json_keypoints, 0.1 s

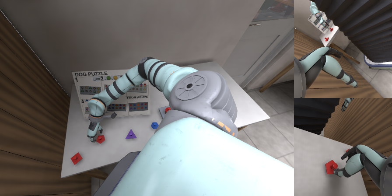R 383 -107 820, 0 0 -100, -15 99 0, 23, tips 13 14 104, 13 64 105, 5 36 62. L 68 330 814, 0 0 -100, -62 79 0, 81, tips 13 10 103, 18 -89 104, 3 -90 105. Base. Head -55 52. Camera 50 -60 1475, 33 -50 -80, -82 -57 3
{"right": {"points": [383.2, -106.9, 940.4, 386.8, -128.4, 820.5, 380.1, -85.8, 820.4], "thumb": [12.7, 14.3, 104.4], "index": [13.0, 64.1, 105.4], "middle": [4.8, 36.1, 62.1]}, "left": {"points": [67.6, 330.7, 934.5, 36.7, 370.0, 814.4, 98.9, 290.9, 814.6], "thumb": [12.7, 10.3, 103.3], "index": [17.8, -89.0, 104.3], "middle": [3.4, -89.5, 105.2]}, "base": [0.0, 0.0, 0.000], "head": [-0.958, 0.908]}

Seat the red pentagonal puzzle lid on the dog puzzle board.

{"right": {"points": [382.0, -107.6, 940.1, 385.6, -129.1, 820.1, 378.9, -86.4, 820.1], "thumb": [12.6, 14.0, 104.4], "index": [12.9, 63.9, 105.4], "middle": [5.2, 36.2, 61.6]}, "left": {"points": [67.6, 330.7, 934.5, 36.8, 370.1, 814.3, 99.0, 291.0, 814.6]}}
